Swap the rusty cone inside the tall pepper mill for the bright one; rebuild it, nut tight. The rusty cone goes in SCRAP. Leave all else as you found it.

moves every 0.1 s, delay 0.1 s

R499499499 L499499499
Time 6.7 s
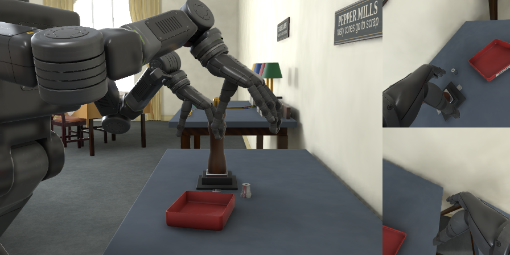C508 R526528454500600500594500465096t515488623i521606624m504606625r487607622l472604602e458499400 L505547545500600500406500535096t515512623i521394624m504394625r487393622l472396602e438540602

L500492499
L501489500
L501491500
hold
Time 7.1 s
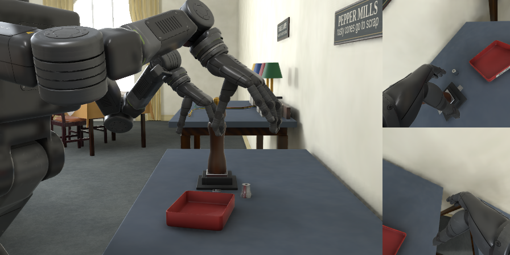C508 R526528454500600500594500465096t515488623i521606624m504606625r487607622l472604602e458499400 L505545545500600500406500535096t515512623i521394624m504394625r487393622l472396602e440539603

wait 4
L499498498
hold
hold
hold
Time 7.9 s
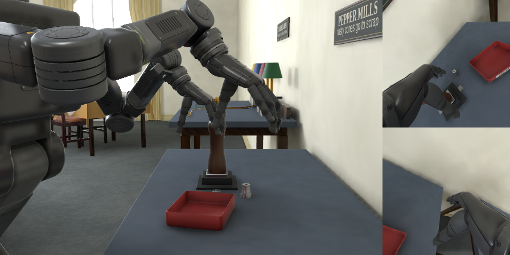C508 R526528454500600500594500465096t515488623i521606624m504606625r487607622l472604602e458499400 L505544545500600500406500535096t515512623i521394624m504394625r487393622l472396602e441539603

L505488494
L513476488
L522463482
L527457478e561452507
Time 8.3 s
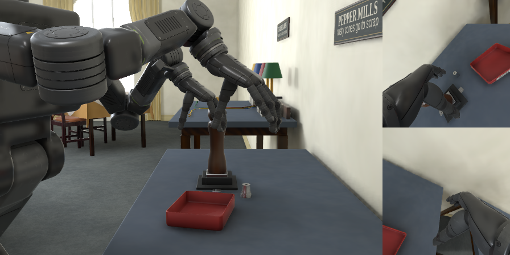C508 R526528454500600500594500465096t515488623i521606624m504606625r487607622l472604602e458499400 L507540543500600500406500535096t515512623i521394624m504394625r487393622l472396602e447536603

L528456478e556440510
L525458481e547450500
L524459481
L526455478e546479472
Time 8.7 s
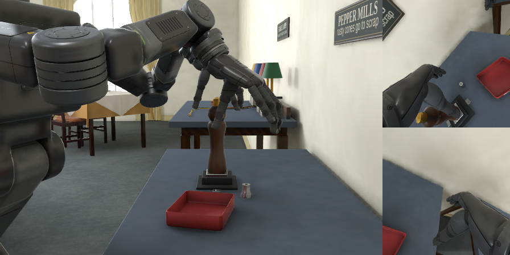C508 R526528454500600500594500465096t515488623i521606624m504606625r487607622l472604602e458499400 L518524535499600501406499535096t515512623i521394624m504394625r487393622l472396602e470517605

L525457478e541476474
L519465483e529474482
L511477490e515482492
L504488495
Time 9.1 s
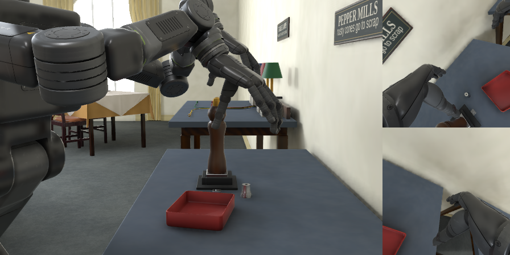C508 R526528454500600500594500465096t515488623i521606624m504606625r487607622l472604602e458499400 L528509527499600500406499535096t515512623i521394624m504394625r487393622l472396602e485508595

hold
hold
hold
hold
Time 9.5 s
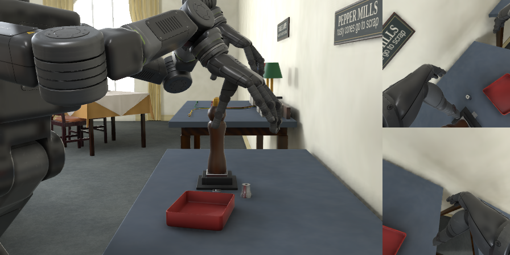C508 R526528454500600500594500465096t515488623i521606624m504606625r487607622l472604602e458499400 L529506526500600500406500535096t515512623i521394624m504394625r487393622l472396602e487506594

B496505498
B488514495
B480524491
B472533488
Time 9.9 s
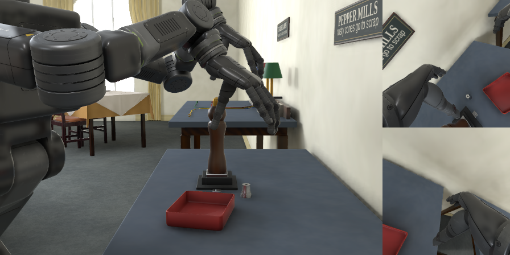C508 R525529456500600501593501464096t515488623i521606624m504606625r487607622l472604602e456499402 L528506528499600501407499536096t515512623i521394624m504394625r487393622l472396602e486506596

B467540486
B463545485
B460548483
B459549482
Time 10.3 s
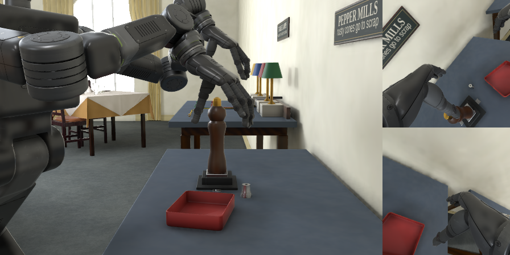C508 R515528474500600500592500460096t515488623i521606624m504606625r487607622l472604602e446499420 L522506546500600500408500540096t515512623i521394624m504394625r487393622l472396602e484506613

B461548483
B464544485
B469538486
B475531489
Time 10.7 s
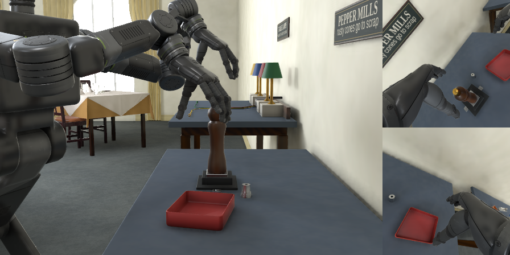C508 R506528494500600500590500456096t515488623i521606624m504606625r487607622l472604602e434499444 L516506565500600500410500544096t515512623i521394624m504394625r487393622l472396602e481506634

B482522492
B489512496
hold
hold
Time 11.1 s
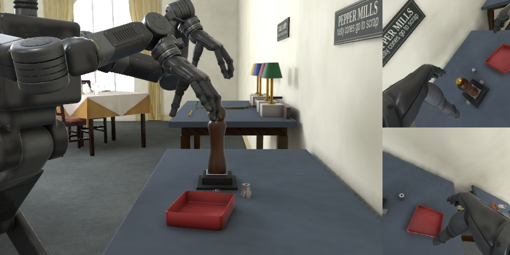C508 R502528502500600499589500454096t515488623i521606624m504606625r487607622l472604602e428499455 L514506573500600500411500546096t515512623i521394624m504394625r487393622l472396602e481506644

hold
hold
hold
hold
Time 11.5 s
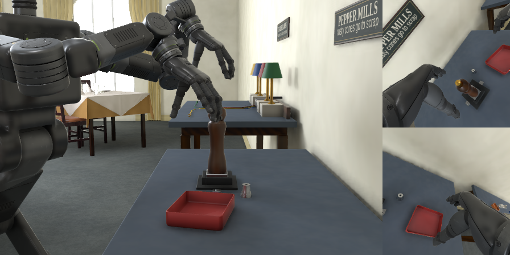C508 R502528500500600500589500454096t515488623i521606624m504606625r487607622l472604602e428499455 L514506572500600500411500546096t515512623i521394624m504394625r487393622l472396602e481506644

hold
hold
hold
hold
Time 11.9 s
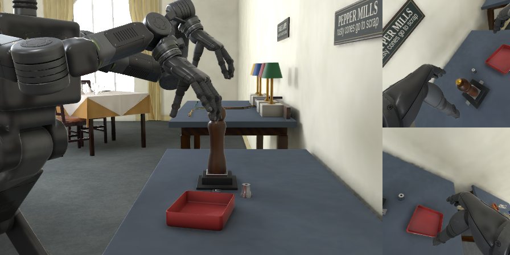C508 R502528501500600500589500454096t515488623i521606624m504606625r487607622l472604602e428499455 L514506572500600500411500546096t515512623i521394624m504394625r487393622l472396602e481506644

hold
hold
Li501500500r500507501l500501500
Li502500500m501500500r500533498l502518507
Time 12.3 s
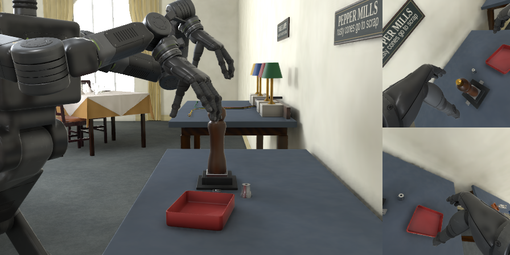C508 R502528501500600500589500454096t515488623i521606624m504606625r487607622l472604602e428499455 L514506572500600500411500546096t515512623i521394624m504394625r487393622l472396602e481506644

Lm502500500r502561474l505549500
Li502500500r502553453l507562474
Lr504528453l505542452
Lr502506474l503514463
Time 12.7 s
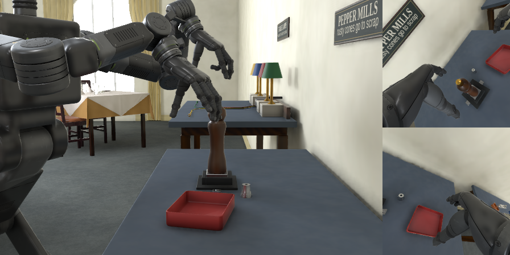C508 R502528501500600500589500454096t515488623i521606624m504606625r487607622l472604602e428499455 L514506572500600500411500546096t515512623i524395624m506394625r490458585l478458590e481506644

Lr500501492l500498483
Lr500500495l500498494
R495499496 L499499499500502500500t500495501i500508501m500505500
R488499489 L500500497500506500500t500490501i500514501m500511500e497494507
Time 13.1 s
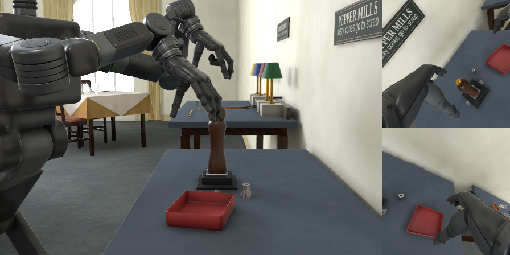C508 R502528501500600500589500454096t515488623i521606624m504606625r487607622l472604602e428499455 L514506572500600500411500546096t515512623i524395625m506394625r490460568l478460560e481506644

R478499480 L501501496500510500500t500489501i500513500m500512500e496492510
R469499472 L502502494500514500500t500487500i500511500m500512500e496495509
R463499467 L503503493500517499500t500488500i500512500m500512500
R460498464 L504504492500519499500t500488500i500513500m500512500
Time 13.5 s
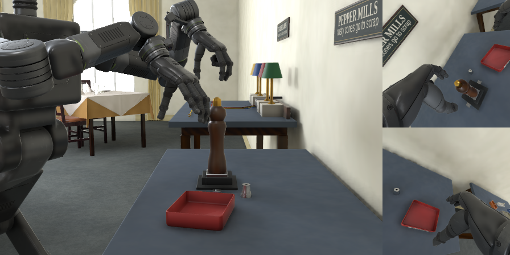C508 R493528493500600500589500454096t515488623i521606624m504606625r487607622l472604602e422500448 L515508571499600500419500559071t515497624i524413625m506409625r490460566l478460559e480504647

R460499464 L504504492500519500500t500487500i500511500m500512500
R461499465 L504504492500520500500t500489500i500505500m500510500
R467499470 L503504493500519500500t500497500i500503500m500505500
R475499477 L503504493500519500500t500498500i500501500m500503500
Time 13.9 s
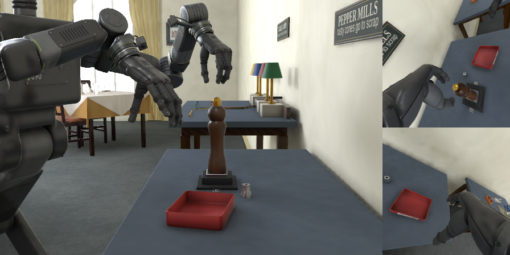C508 R478528479500600500589500454096t515488623i521606624m504606625r487607622l472604602e406501435 L517510568500600500438500578043t515482624i524425625m506424625r490460566l478460559e480505646

R483499485 L504504493499519500500t500496499i499504499m500503499r500499499
R491499493 L504504493499519500500t500499500i499500500m500501500r500499500
L503506494500516499500t500496500i500502500m500502500
L502511496500510499500t500500501i501498500m501499500
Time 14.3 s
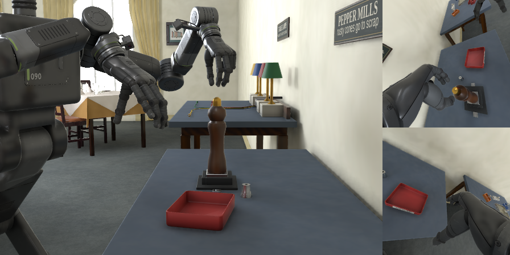C508 R473528474500600500589500454096t515488623i521606624m504606625r487607622l472604602e398501430 L519512565500600500460500591039t515481624i523427625m506426625r490460566l478460559e481507644

L500512498500505500500
L499508500m500499500
hold
hold
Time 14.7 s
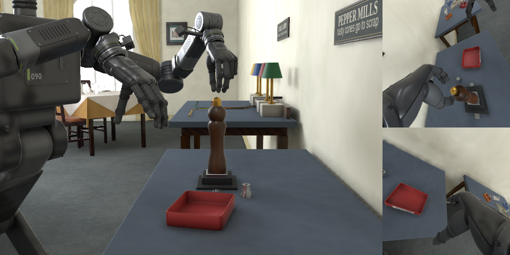C508 R473528474500600500589500454096t515488623i521606624m504606625r487607622l472604602e398501430 L520516564500600500466500594040t515480625i524426625m506426625r490459566l478460559e480509643

R499499499
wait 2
R498498499 L498498499
R497498499 L498498500
L498498500
hold
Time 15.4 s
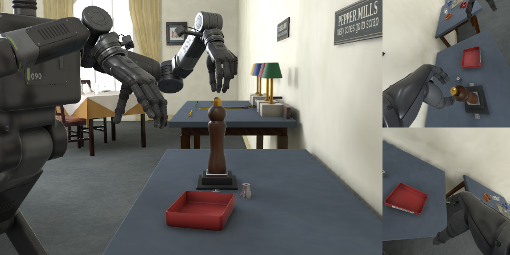C508 R473528474500600500589500454096t515488623i521606624m504606625r487607622l472604602e397500430 L520516564500600500466500594040t515480625i524425625m506426625r490459566l478460559e480509643

hold
L498508500
L498518500t500496499i500502500m500502500
L498523500i500504500m500505500
L498520499m500504500
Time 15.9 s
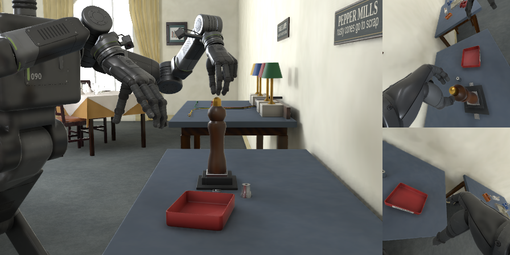C508 R473528474500600500589500454096t515488623i521606624m504606625r487607622l472604602e397500430 L519519564500600500466500594039t515480625i524426625m506426625r490459566l478460559e479510644

L499512499t500497500i499500500m501500500
Lt500492499i499502500m500502499r500500498l501500499
L499499500t500501500i500500501m500501500r500501500l501500500
Lt500496500i500503500m500504500r500500499l500500499
